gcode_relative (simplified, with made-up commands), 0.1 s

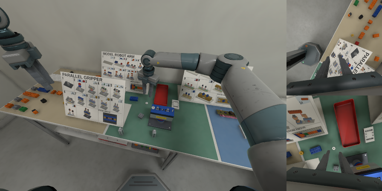R 638 -29 106, 0 0 -100, -56 -83 0, 37. L 501 440 306, 0 0 -100, 91 42 0, 37. Base. Head 0 46. Camera 136 2 611, 69 0 -72, 0 -100 0

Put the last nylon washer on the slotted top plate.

T1 G91 G1 X0.1 Y0.5 Z-14.8
